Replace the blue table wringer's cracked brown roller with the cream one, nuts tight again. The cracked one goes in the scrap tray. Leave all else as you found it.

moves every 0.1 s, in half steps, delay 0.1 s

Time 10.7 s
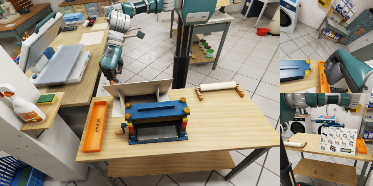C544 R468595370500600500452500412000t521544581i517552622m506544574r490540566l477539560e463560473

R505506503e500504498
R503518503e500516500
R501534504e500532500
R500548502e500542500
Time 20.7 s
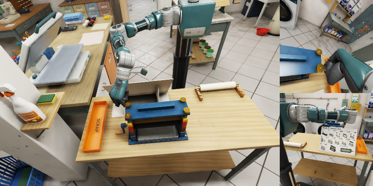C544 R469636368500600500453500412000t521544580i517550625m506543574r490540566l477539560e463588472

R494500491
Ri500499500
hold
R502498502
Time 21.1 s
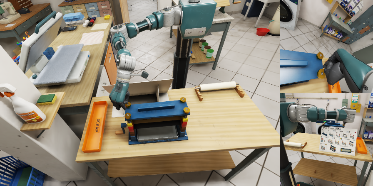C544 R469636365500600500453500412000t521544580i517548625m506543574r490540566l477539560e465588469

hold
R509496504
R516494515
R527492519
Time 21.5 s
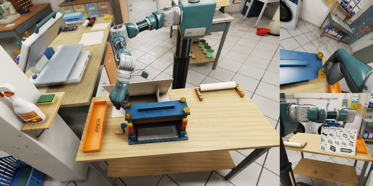C544 R469636365500600500453500412000t521544580i517547624m506543574r490540566l477539560e465588469

R538494514
R542498515
R541500528i501496499
R521500540
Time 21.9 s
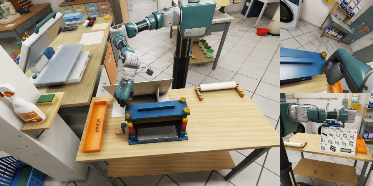C544 R475636368500600500453500412000t521544580i516555627m506543574r490540566l477539560e464588471

R498498546i501494498
R474500539i501493498
R458500522i500494498
R456500498i500495498
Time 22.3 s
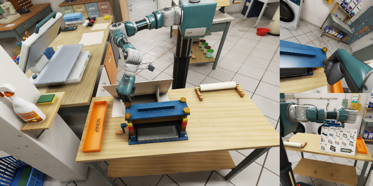C544 R475635375500600500453500412000t521544580i518546624m506543574r490540566l477539560e462587476

R471500474i500499500
R492500463i499503501
R511496460i499504502
R531496466
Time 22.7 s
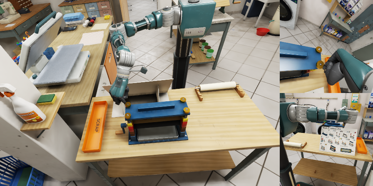C544 R467636372500600501452500412000t521544580i518544623m506543574r490540566l477539560e462588475

R550498478i499503501
R552500504
R542498530i500497499e493494514
R516496546i500497499
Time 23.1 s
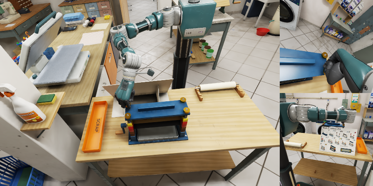C544 R476636367500600500453500412000t521544580i517550625m506543574r490540566l477539560e464588470

R494498546
R476500532
R463500517
R464500494
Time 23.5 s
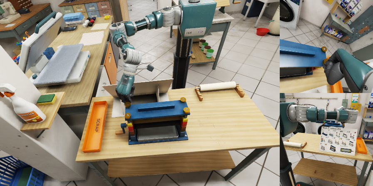C544 R474635375500600500453500412000t521544580i518546624m506543574r490540566l477539560e462587477

R470500476
R487500462i499504501
R511498457
R519496457
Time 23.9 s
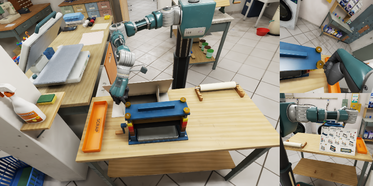C544 R467636372500600500452500412000t521544580i518544623m506543574r490540566l477539560e462588475

R514494462i499504501
R504480472i499504501
R498454482i499503501
R497450468i500502501
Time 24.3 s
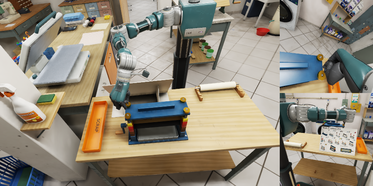C544 R470633363500600500453500412000t521544580i517547624m506543574r490540566l477539560e465588468

R500468436i500501500e538486434
R503496421
R504518436
R503534467
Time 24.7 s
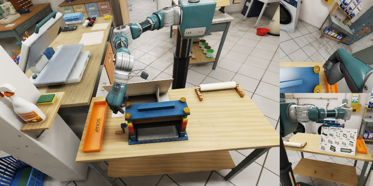C544 R469629351501600501453501412000t521544580i517548624m506543574r490540566l477539560e472585458

R500540490
R500534502
hold
R504504501
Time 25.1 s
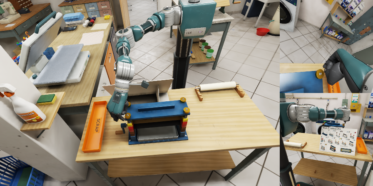C544 R468636348500600500453500412000t521544580i517548624m506543574r490540566l477539560e475588454

hold
hold
R513500513
R525502521
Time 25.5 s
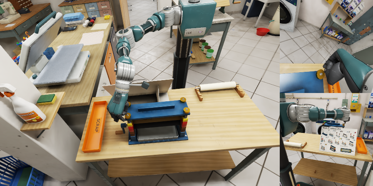C544 R469636348500600500453500412000t521544580i517548624m506543574r490540566l477539560e475589454

R537502520i500499500
R542498513i499503501
R542498521i500501500
R532498534i501496499
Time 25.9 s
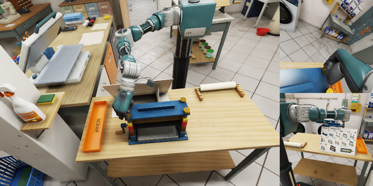C544 R475637351500600500453500412000t521544580i516557627m506543574r490540566l477539560e473589456

R508498545i501494499
R485498544i501491498
R464498531i500492498
R453498510i501492497
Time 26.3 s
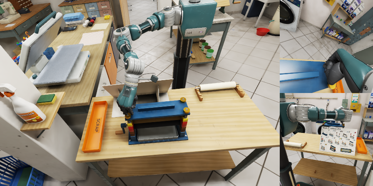C544 R477637358500600500453500412000t521544580i517548625m506543574r490540566l477539560e469589461

R462500484e508492488
R478500466e520496469
R501496461i499503501e526500459
R522496460e528504461
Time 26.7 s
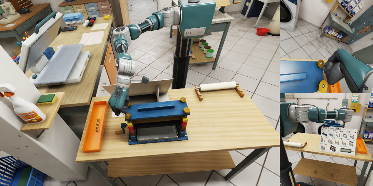C544 R469637357500600500452501412000t521544580i519538620m506543574r490540566l477539560e470588461

R542496470i498509504e520500473
R560498484i498507503
R555500514i499500500
R534496540i500497499
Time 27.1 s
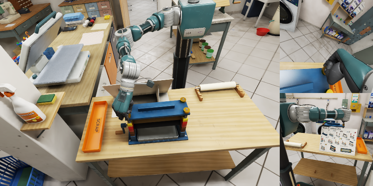C544 R476637350500600500453500412000t521544580i517552626m506543574r490540566l477539560e473588455

R503494549i500498499
R483498543
R468500523i500499500
R462500504i500499500
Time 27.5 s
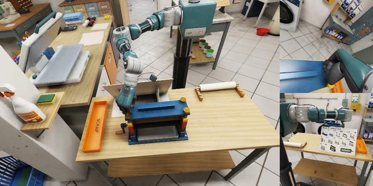C544 R476636359500600500453500412000t521544580i517547624m506543574r490540566l477539560e469588461

R467498483
R478498468i499504502
R499498459i499506502
R521498458i499506502
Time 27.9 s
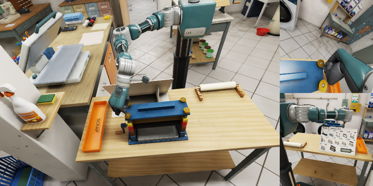C544 R468636356500600500452500412000t521544580i518543623m506543574r490540566l477539560e469589461

R542498470i499505502
R557498489i499505502
R555496516i500502501
R536496539
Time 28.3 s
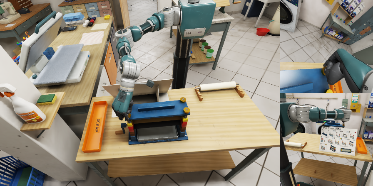C544 R474637350500600500453500412000t521544580i516553626m506543574r490540566l477539560e473589455

R504498546i501497499
R484500540i500497499e478492531
R468500523i500498499
R462498506
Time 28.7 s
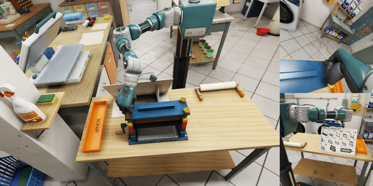C544 R476637359500600500453500412000t521544580i517547624m506543574r490540566l477539560e469589461

R468498485
R478496468i499502501
R500496457
R521496456i499504501
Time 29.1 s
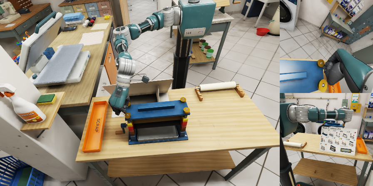C544 R468636356500600501452501412000t521544580i518543623m506543574r490540566l477539560e469588461

R544496469i499507502
R557498489
R551496517i500502501
R531496538i500498500
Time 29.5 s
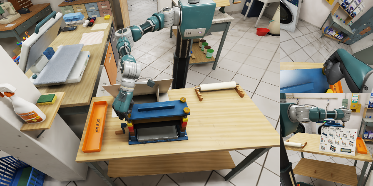C544 R476637350500600500453500412000t521544580i517553626m506543574r490540566l477539560e473588455

R504496546i500496499
R484498540i500498499
R466500524i500496499
R459500507i500499500
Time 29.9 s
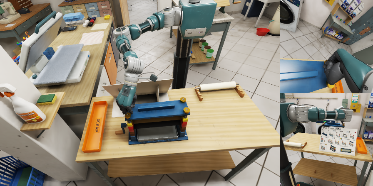C544 R476636358500600500453500412000t521544580i517547624m506543574r490540566l477539560e469589461

R465500483
R478498468
R501498459i499503501
R523498458e528498461
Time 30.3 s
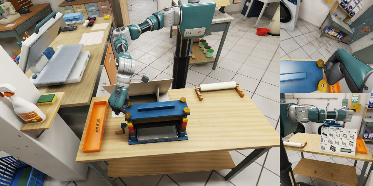C544 R469636357500600500452500412000t521544580i518543623m506543574r490540566l477539560e469589461

R543498472i499503501e520494473
R557498491i500503501
R553498517i500499500
R535496537
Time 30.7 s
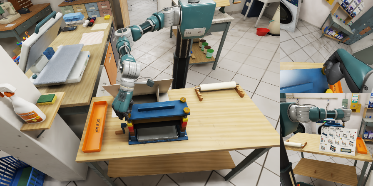C544 R475636351500600500453500412000t521544580i517553626m506543574r490540566l477539560e473588456

R504496546i500497499
R484498540
R468500523i500499500
R462500504i500499500
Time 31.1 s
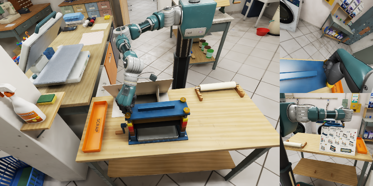C544 R476636359500600500453500412000t521544580i517547624m506543574r490540566l477539560e469588461

R467500483i500501500
R478498468
R499498459i499508503
R519496457i498511505
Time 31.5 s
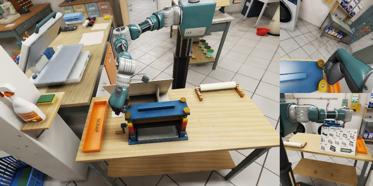C544 R468636356500600501452501412000t521544580i519540621m506543574r490540566l477539560e469588461

R521498465i498510504
R511500475i499504501
R495500489i500501500
R488498494i500499500
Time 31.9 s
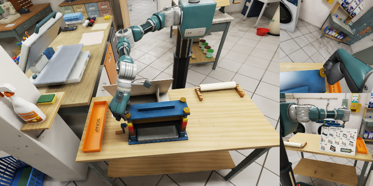C544 R470636349500600500453500412000t521544580i517550625m506543574r490540566l477539560e474589455

hold
Ri500499500
R504498501
hold
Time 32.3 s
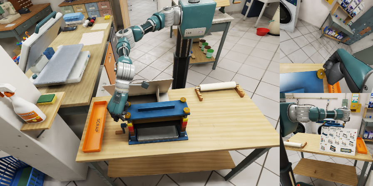C544 R468636348500600500453500412000t521544580i517548625m506543574r490540566l477539560e475589454

hold
R513496511
R525494521
R537494520
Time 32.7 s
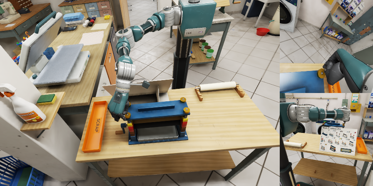C544 R469636349500600500453500412000t521544580i517547624m506543574r490540566l477539560e474589454

R542496515e498492500
R544500521e494496510
R533500536i501495499e486500520
R508498545i501494498e480504529
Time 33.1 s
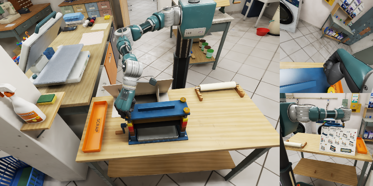C544 R477636352500600500453500412000t521544580i517552626m506543574r490540566l477539560e473588456

R485498544i501494498e478500532
R467500528
R462500506i500501500
R469498482
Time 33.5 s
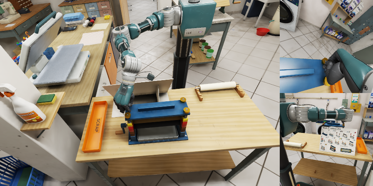C544 R473636359500600500453500412000t521544580i518545624m506543574r490540566l477539560e468588463

R480498468i499503501
R499496461
R521496458i498510505
R542498470i498509504
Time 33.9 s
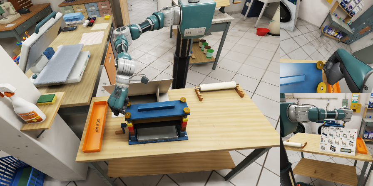C544 R468636355500600501452501412000t521544580i518543623m506543574r490540566l477539560e471588459

R557500487
R549498516i500499500
R530496540i501496499
R502496547i501497499
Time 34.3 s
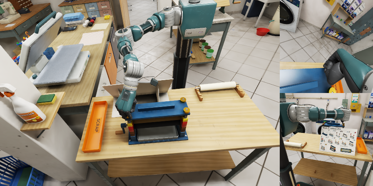C544 R477636351500600500453500412000t521544580i517552626m506543574r490540566l477539560e473588456

R486500540
R468502523i500498499
R461500507e494492510
R464498486i499502501
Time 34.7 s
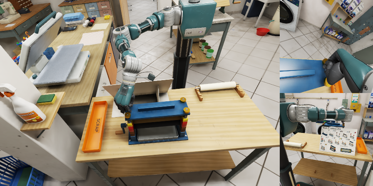C544 R474636359500600500453500412000t521544580i518545623m506543574r490540566l477539560e469589462

R476498468
R499498459
R518498455i498507502
R519496457i499506502
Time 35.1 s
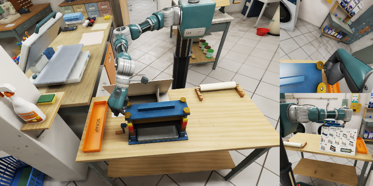C544 R468636355500600501452500412000t521544580i518544623m506543574r490540566l477539560e470588459

R511490467i499502500
R503466485
R512448497i500501500
R548456506
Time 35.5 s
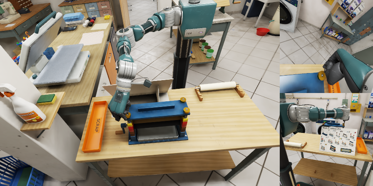C544 R471634347500600501453501412000t521544580i517547624m506543574r490540566l477539560e475587453

R590476506
R623492507i500502501e516494480
R637496506i500502501e523494474
R641498509e529496467
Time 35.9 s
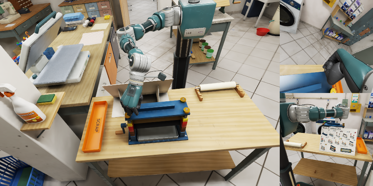C544 R485628348500600500453500412000t521544580i518546624m506543574r490540566l477539560e476585451

R640500509
R638498510
R638498510
R631500509e552498457
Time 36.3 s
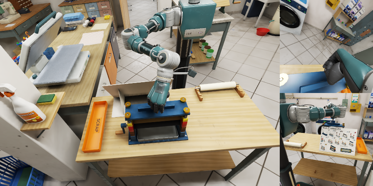C544 R516628350500600500453500412000t521544580i518548625m506543574r490540566l477539560e483585444

R619504508e554500459
R585514505e542506470
R550528505e525516484
R519538504e511518493
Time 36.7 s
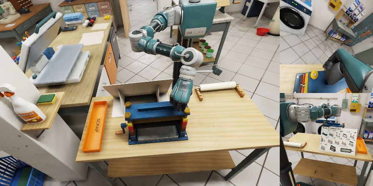C544 R536629351500600500453500412000t521544580i518548625m506543574r490540566l477539560e493585436

R509538504e504520499
R503528503e502514500
hold
hold
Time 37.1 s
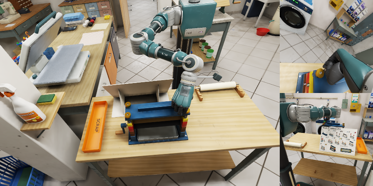C544 R538636351500600501453500412000t521544580i518548625m506543574r490540566l477539560e495588436

hold
R514500509
R526504515
R538504516
R542500513
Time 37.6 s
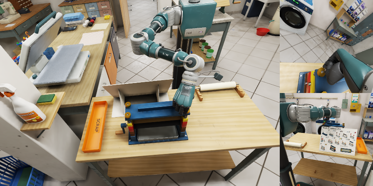C544 R540637352500600500453500412000t521544580i518549625m506543574r490540566l477539560e495588435

R542500521i500496499
R533500536i500495498
R510500545i500494498
R485498544500500500500i500495498
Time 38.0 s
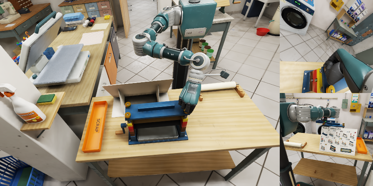C544 R548637355500600500453500412000t521544580i517551625m506543574r490540566l477539560e497589434

R467498528e466494522
R462500506i500501500
R469500482
R478498468i499506502
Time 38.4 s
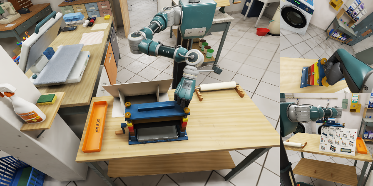C544 R542637361500600500453500412000t521544580i518543623m506543574r490540566l477539560e491588438

R497498458
R520498454
R542498470i499506502
R554498494i499503501
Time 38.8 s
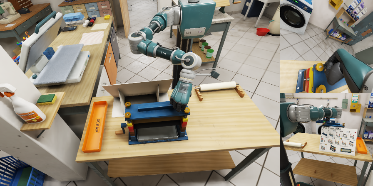C544 R538637356500600501452500412000t521544581i517546624m506543574r490540566l477539560e494589437

R546496522
R532496540i500498499
R504496544i500498499
R484498540i501494498
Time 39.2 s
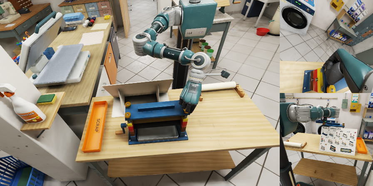C544 R548637355500600500453500412000t521544580i516554626m506543574r490540566l477539560e497589434

R465500526e471498519
R459500507i499503501e473494518
R465500483i499503501
R478500466i499504502
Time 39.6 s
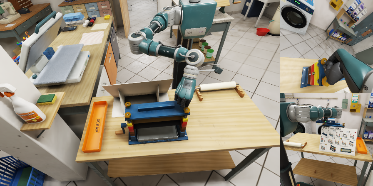C544 R542636361500600500453500412000t521544580i518545623m506543574r490540566l477539560e491589438

R498498457i499505502
R521498456
R545498471i499506502
R554498494i500503501
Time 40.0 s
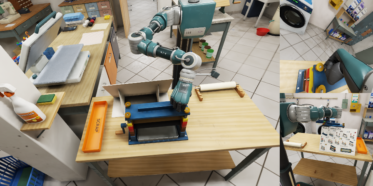C544 R539636354500600501452501412000t521544580i517549625m506543574r490540566l477539560e494589437

R546496520i500497499
R529496539i501493498
R504498544i501495499
R484500538e469494519
